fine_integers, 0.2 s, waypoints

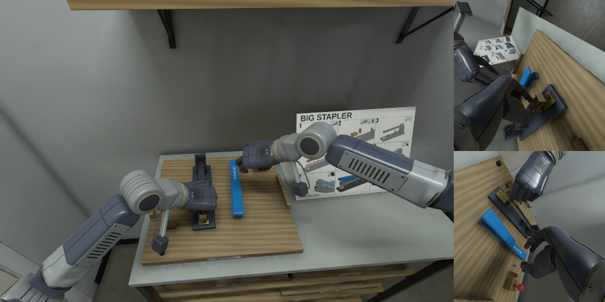R 563 -30 151, 50 3 -87, -5 100 0, 29, tips 15 25 124, 24 69 126, 6 68 125, -10 41 66, -21 39 60. L 453 112 90, 44 12 -89, -22 97 2, 2, tips 15 -34 124, 16 -57 125, 7 -45 63, -10 -42 56, -22 -42 50. Base. Camera 118 8 610, 75 7 -66, 10 -100 0
56314,-2960,15102,-664,26174,222,2864,1509,2483,12416,2379,6861,12568,598,6832,12486,-973,4050,6575,-2104,3914,5965,45329,11172,8970,-2943,26501,1045,209,1537,-3400,12384,1613,-5694,12543,665,-4522,6287,-1040,-4247,5590,-2193,-4191,5046,0,0,0

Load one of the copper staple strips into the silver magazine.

56284,-2937,15124,-664,26169,219,2869,1476,2429,12422,2376,6867,12567,597,6821,12485,-978,4041,6563,-2163,3921,5911,45101,11379,8928,-3137,26427,226,0,1692,-4511,12028,1782,-4704,12183,661,-4466,6299,-1063,-4269,5576,-2150,-4192,5030,1,1,-1
